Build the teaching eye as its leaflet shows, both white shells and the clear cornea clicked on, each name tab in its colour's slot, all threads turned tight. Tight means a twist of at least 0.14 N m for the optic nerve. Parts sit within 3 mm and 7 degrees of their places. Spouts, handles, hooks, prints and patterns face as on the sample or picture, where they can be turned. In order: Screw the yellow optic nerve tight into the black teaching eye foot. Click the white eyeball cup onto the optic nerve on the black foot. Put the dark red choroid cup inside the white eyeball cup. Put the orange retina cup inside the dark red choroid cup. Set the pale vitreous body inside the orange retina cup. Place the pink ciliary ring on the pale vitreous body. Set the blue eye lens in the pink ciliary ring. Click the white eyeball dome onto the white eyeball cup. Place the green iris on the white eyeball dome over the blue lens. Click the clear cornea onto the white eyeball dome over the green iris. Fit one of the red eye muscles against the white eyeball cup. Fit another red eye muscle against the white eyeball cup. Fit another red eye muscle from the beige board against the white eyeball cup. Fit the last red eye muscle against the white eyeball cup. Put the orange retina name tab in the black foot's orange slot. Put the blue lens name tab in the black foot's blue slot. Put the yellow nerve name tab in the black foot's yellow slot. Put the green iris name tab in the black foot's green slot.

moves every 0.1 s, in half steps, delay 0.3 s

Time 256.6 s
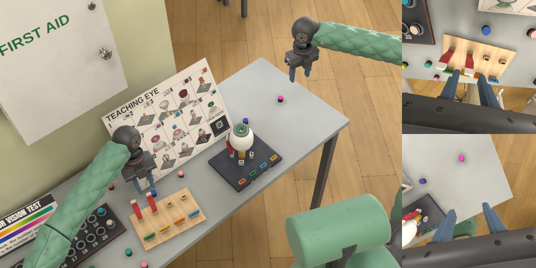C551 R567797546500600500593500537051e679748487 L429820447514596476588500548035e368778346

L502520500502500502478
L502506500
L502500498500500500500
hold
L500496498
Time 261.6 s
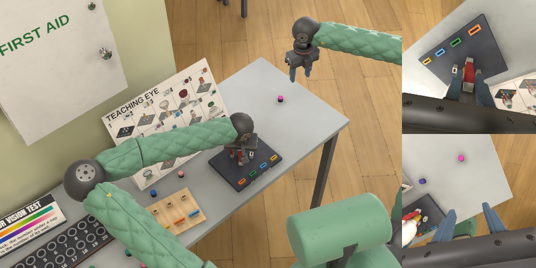C551 R568797547500600500593500537051e679748487 L510827486502597523401499512029e403748411

L497492490
L494484482
L479474466498498498500e483494474
L459464450496496498506e467492449
L436462440494490497500e451502428
L418468440491484495500e444514419
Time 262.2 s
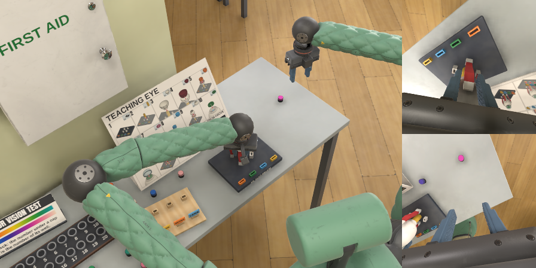C551 R568797547500600500593500537051e679748487 L510826485502597522401499512029e402748410

L406476447487482495500e441520415
L403484451485480495500e446526417
L399490456485480495500e450530417
L397492458485480495500e456528416
L395494458485478495500
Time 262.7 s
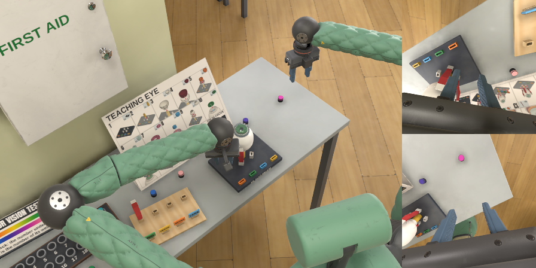C551 R568797546500600500593500537051e679748487 L492818470503599516400503502035e389748389

L398494460486478497500
L394494460486480497500e470532425
L398494460486480497500e477528430
L398492460486480499500e479528434
L398492460484480500500e482528437
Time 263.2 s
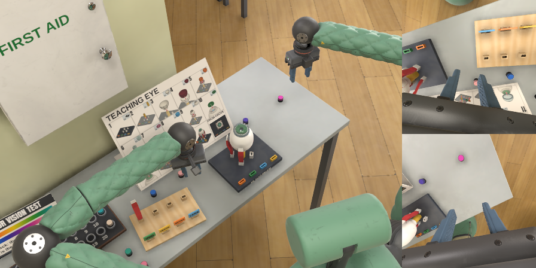C551 R568797546500600500593500537051e679748487 L465817459506600504402507481035e377756364

L400494462484480502500e487526447
L398494462486478501500e489526447
L404496463488482501500e491524453
L414502466490486501500e494522462
L435508474492490503500
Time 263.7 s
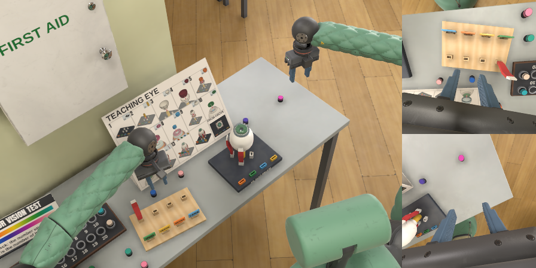C551 R567797546500600500593500537051e679748487 L437816448508599492407505463035e371763343

L462514486
L485512493
hold
hold
L504496500500500500500
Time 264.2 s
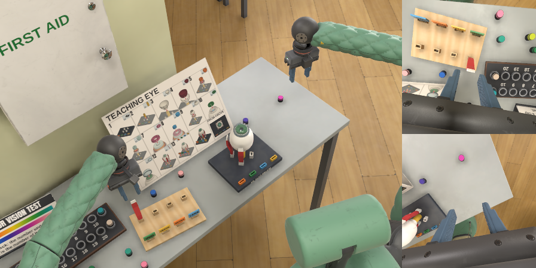C551 R567797546500600500593500537051e679748487 L417818441509598485412501452035e369769330

hold
L502500500
L502510498498500500500
L502524498
L502538498496502500500
L502544498496502498500
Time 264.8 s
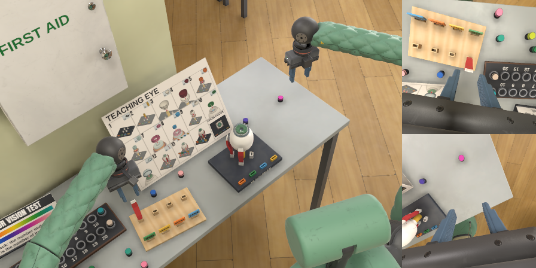C551 R567797546500600500593500537051e679748487 L416819441509598485412501452035e369770330

L504534498
L502520498500500500478
L502508498
hold
hold
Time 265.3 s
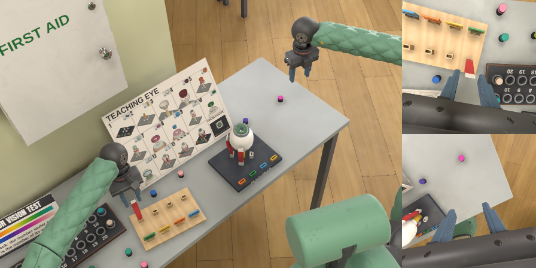C551 R567797546500600500593500537051e679748487 L416828441510598482412500452035e368773331

hold
L502496500
L502494500500500500493
L502486498
L502474498e503486512
L504454500e503480512
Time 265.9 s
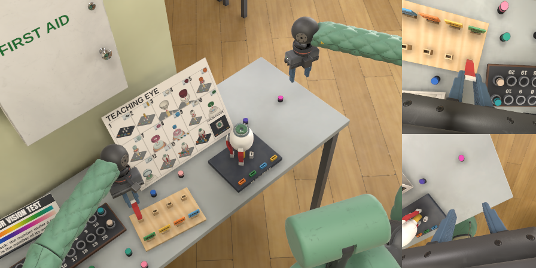C551 R567797546500600500593500537051e679748487 L417830441510598482412500453018e368773331

L512440501e504478516
L535440507500508500500e505472532
L564448514502518500500e509466551
L593464523506532499500e513460571
L611480527508546497500e516462585
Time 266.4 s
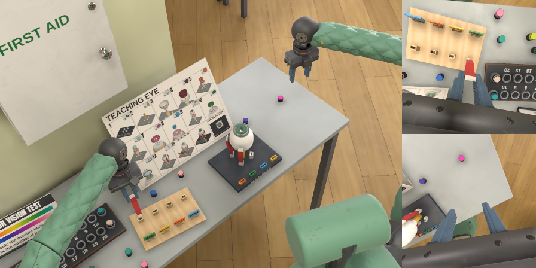C551 R567797546500600500593500537051e679748487 L418820441510598482412500453018e369770331

L621490528510556497500e519466595
L619498526508558499500e524470602
L621500528508562499500e529470608
L617500529508560499500e533474607
L617498529506560499500e539474613
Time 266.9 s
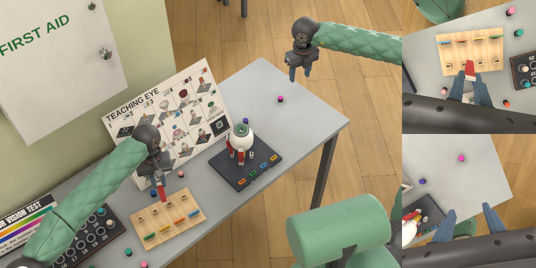C551 R567797547500600500593500537051e679748487 L445814448504599485401503490018e372760348

L615500527504560500500e548476616
L617500529504562502500e554478619
L616500531504562502500e562482619
L616500535502562502500e568486620
L614500539502562502500e576492619
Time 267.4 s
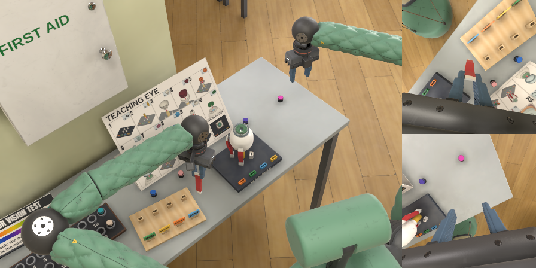C551 R568797547500600500593500537051e679748487 L476815456496599490411501546018e382752376

L611498543502560504500e582494615
L609498548501562506500e590498614
L602500556499560506500e593504607
L599500567499560506500e594508601
L586498578499558506500e591514590
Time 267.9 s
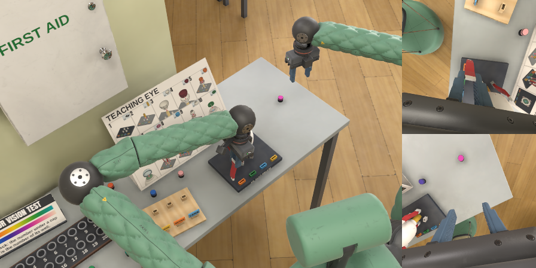C551 R568798547500600500593500537051e679748487 L507815468489599496451498587018e401746407

L576500583499554506500e590516582
L562506576498540504500e577522567
L548510562498526502500e564522554
L528514537500514502500
L514514519
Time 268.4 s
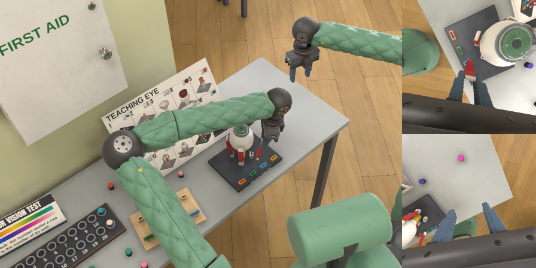C551 R568797547500600500593500537051e679748487 L531816489482598501502500600018e426746433

L501508506
L498500500
hold
hold
hold
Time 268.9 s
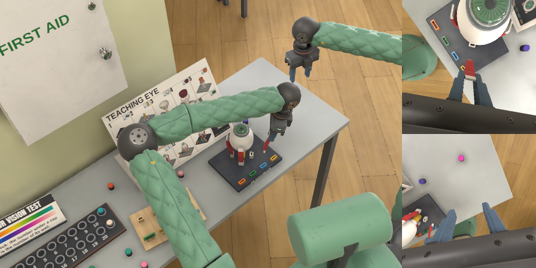C551 R568797547500600500593500537051e679748487 L537819497481598502511500599018e435749440

hold
L496498496
L495496494
hold
hold
hold
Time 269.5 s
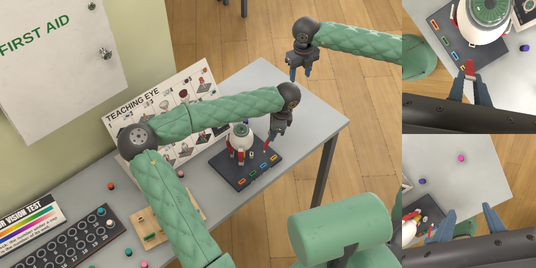C551 R568797547500600500593500537051e679748487 L537819497481598502511500599018e435749440

L488500499
L474500501
L458502502
L450504503
L460506502
L474504501
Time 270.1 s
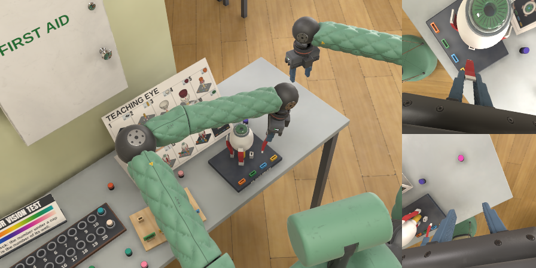C551 R568797547500600500593500537051e679748487 L534820497481598502511500599018e433750439

L490502499
L494502499
L496502498
L496504498
L498506498502502498500
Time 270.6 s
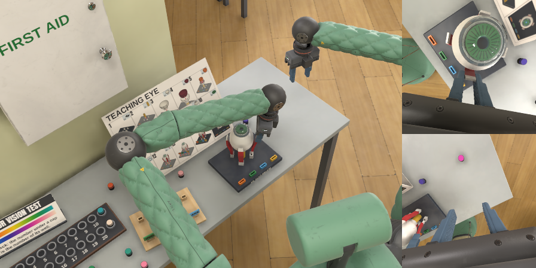C551 R568797547500600500593500537051e679748487 L526821497481598502511500599018e427752436

L498508496e496512502
L496512496500500496500e496514502
L494516499499500494500
L496514498
L496510496500500498500
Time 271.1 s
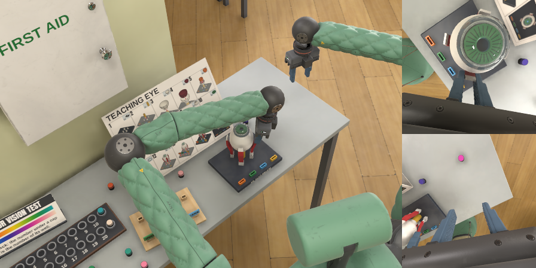C551 R568797547500600500593500537051e679748487 L525824498482598503512499599018e426753436

hold
hold
L500498498
hold
hold
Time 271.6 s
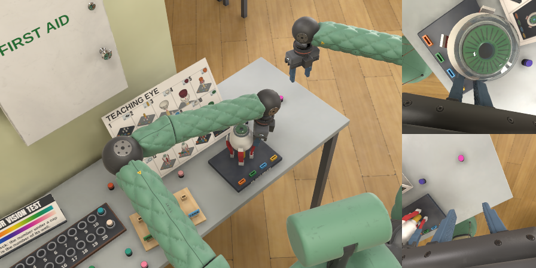C551 R568797547500600500593500537051e679748487 L524827498485599502512499599018e423756435

hold
L500496498500500500511
hold
hold
L498498496
L504496496
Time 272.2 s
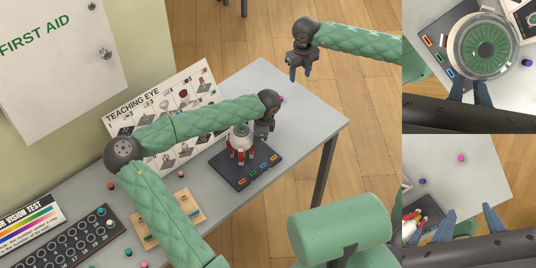C551 R568797547500600500593500537051e679748487 L524827498484599502512500599024e424756435

L515490492
L526486479500498498500
L534482458500496498500
L524486433502492498491e500492496
L499494410502488498500e474494478
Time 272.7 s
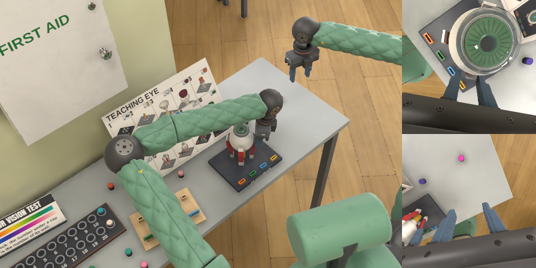C551 R568797547500600500593500537051e679748487 L527826497484599502512500599029e425755436

L472502400502486496500e450502463
L450508404501482494500e433510450
L433512414499482494500e426516441
L422512423499482494500e421522431
L417510432499482494500e416524422
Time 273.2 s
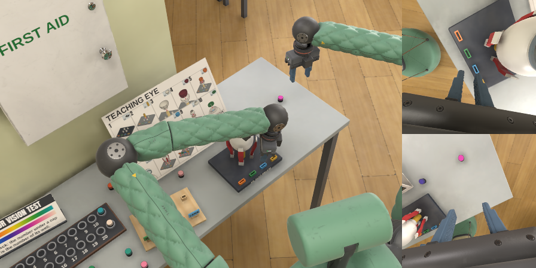C551 R568797546500600500593500537051e679748487 L527825477487599502502498600020e420752431

L414508438499480494500e417528416
L410510443500480496500e421530411
L406510447500482496500e424532403
L405510451500482496500e428534397
L405510451500482496500e433536392
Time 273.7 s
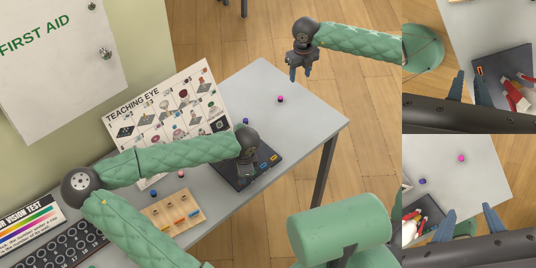C551 R568797547500600500593500537051e679748487 L506829458492600501484498599020e398756410

L405510451500482496500e439536387
L405510453500482496500e444538385
L405510453500482496500e450542380
L405510453500482496500e458542378
L411512454500484496500
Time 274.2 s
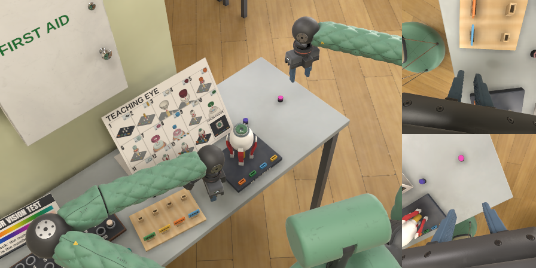C551 R568797546500600500593500537051e679748487 L480832445496600500468499595020e379764379

L420516460500486498500
L437520468
L464520481498496500500
L485514491
L498504498
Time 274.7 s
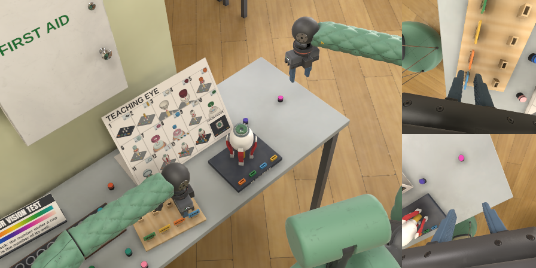C551 R567797546500600500593500537051e679748487 L457836433500600500454500589020e369775346

hold
hold
hold
hold
hold
L504498500
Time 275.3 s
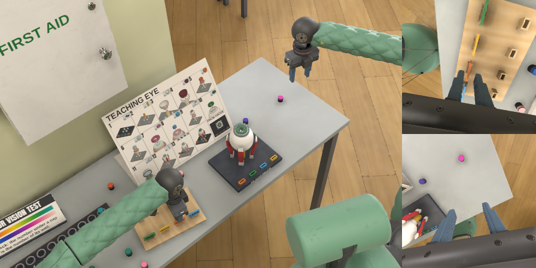C551 R567797546500600500593500537051e679748487 L453839431500600499453501588020e368778339

hold
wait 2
L502506500
L500516500
L500526498502500500500
L500530498502498500500e498506504
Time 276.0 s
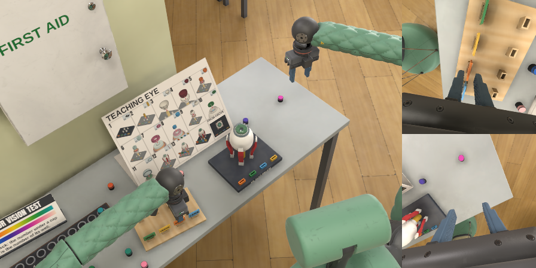C551 R567797546500600500593500537051e679748487 L454839431500600499453501588020e368778340

L502526498
L502514498
hold
hold
L502498498500500500480
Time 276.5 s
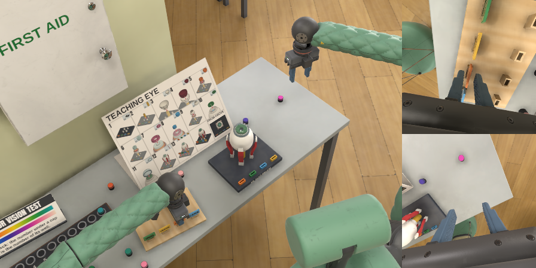C551 R567797546500600500593500537051e679748487 L454846432500600500452500588020e368780340

hold
hold
hold
hold
hold
L500496500
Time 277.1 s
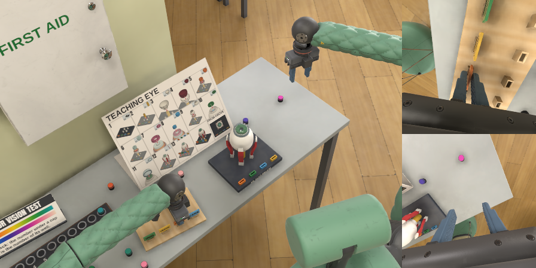C551 R567797546500600500593500537051e679748487 L454847431500600500452500588003e368780340

L500486500
L502474500
L506458501
L515442507
L541442524500498500500
L566454542500496500500e522456602
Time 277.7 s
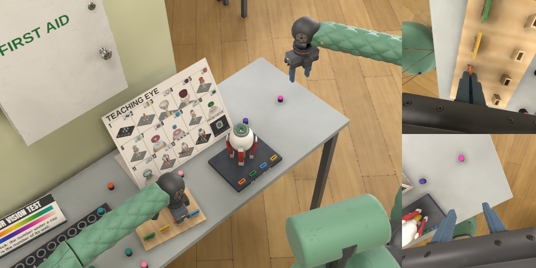C551 R567797546500600500593500537051e679748487 L454845432500600500452500588003e368780340

L584468554500494500500e530450624
L590480557500492500500
L594488559500492500500
L592492557502492500500
L592492557502490500500e552476619
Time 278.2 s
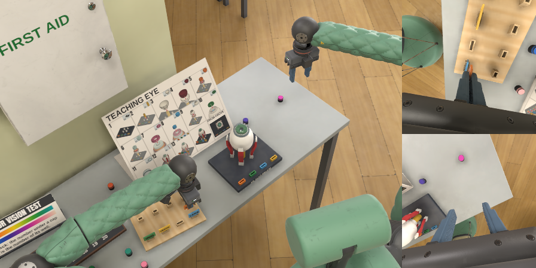C551 R567797547500600500593500537051e679748487 L466833440500600500450500587003e371770358

L590494557502490498500e559474613
L590500557502492498500
L588508556500494500500
L579522550500494500500
L562532540502494500500e552514577
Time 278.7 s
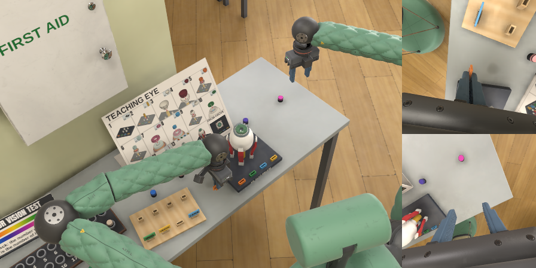C551 R568797547500600500593500537051e679748487 L491831457500600500443500582003e385761391

L534534521502496498500e531516545
L515528507502498498500
L502514500
hold
hold
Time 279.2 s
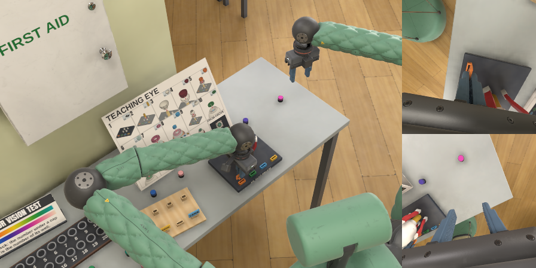C551 R568798547500600500593500537051e679748487 L509838469500600499438500579003e399761413

hold
hold
hold
L496498496
hold
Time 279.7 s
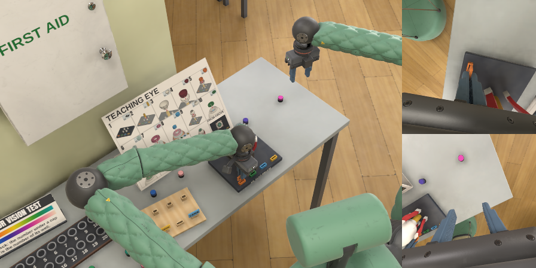C551 R568797547500600500593500537051e679748487 L510840470500600500438500579003e399762414

hold
hold
L500502498
L500506498
L500510498
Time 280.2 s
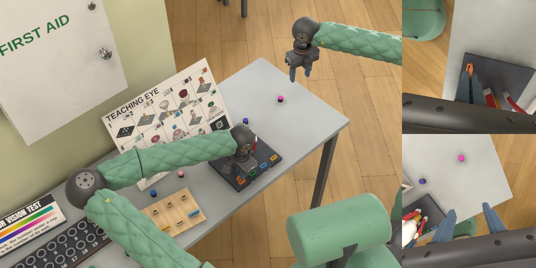C551 R568797547500600500593500537051e679748487 L510840470500600500438500579003e399762413

L500510496
L500512496
L500512498
L500512498
L498508498
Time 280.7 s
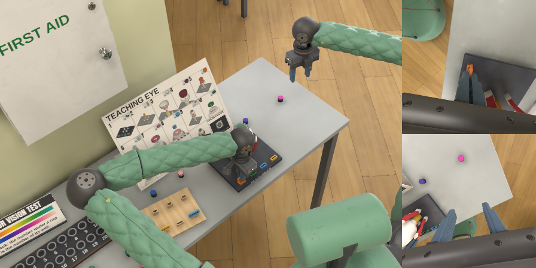C551 R568797547500600500593500537051e679748487 L510842469500600500438500579003e399764414

L498504498
hold
hold
L500498498500500500511
hold
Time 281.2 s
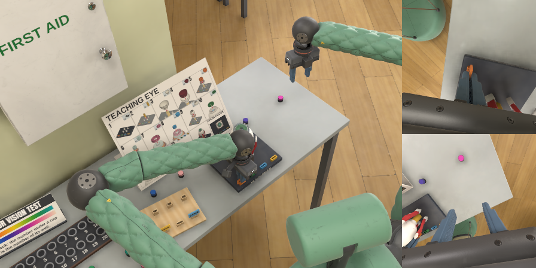C551 R568797547500600500593500537051e679748487 L510845470500600500438500579003e399766415

hold
hold
L498494496
L498486496
L495476494
L480472484498502504500
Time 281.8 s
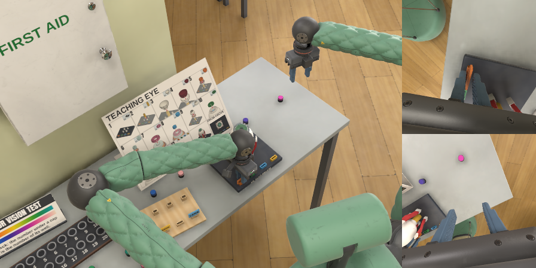C551 R568797547500600500593500537051e679748487 L510845470500600500438500579014e399766415

L459472468497504508506e483482472
L435476452491506515500e476478460
L420482442488510521500e471482455
L413488436486512523500e475484454
L411490434484512524500
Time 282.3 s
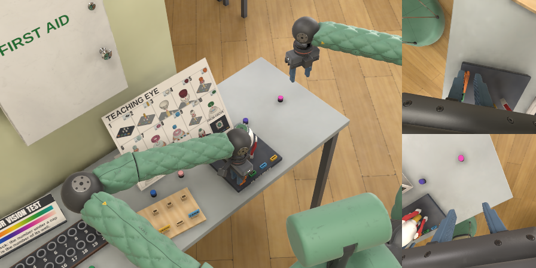C551 R568797547500600500593500537051e679748487 L503839465496600498440499580020e396762410

L409490435482510524500
L413490436484510524500
L422496441486510521500e476496456
L435502452488508517500e481500466
L454510466491504511500e488508479
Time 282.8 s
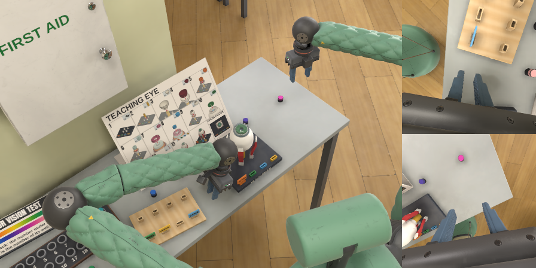C551 R568797547500600500593500537051e679748487 L480837448475596486448499586020e389757396

L478514482496502504500
L491508493
L498502496
hold
hold
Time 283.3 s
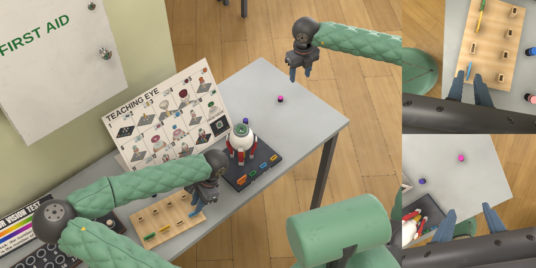C551 R568797547500600500593500537051e679748487 L468839439464591481453500588020e384757386

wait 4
L500498498
hold
hold
L500506498
L500518498
L500528498
L498530498500502500500
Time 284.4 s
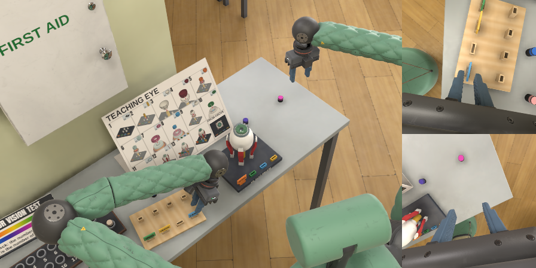C551 R568797547500600500593500537051e679748487 L468839439464591481453500588020e384758386

L498524498
L500516496
hold
hold
L500498498500500500480
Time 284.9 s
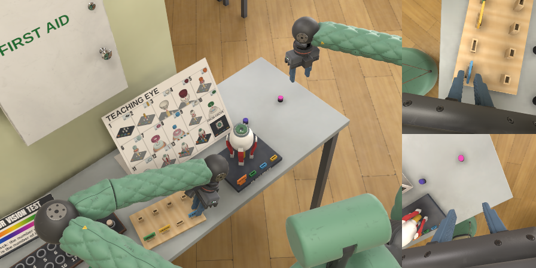C551 R568797547500600500593500537051e679748487 L468846439464591481453500589020e384762388

hold
hold
hold
L498496498
L498486498
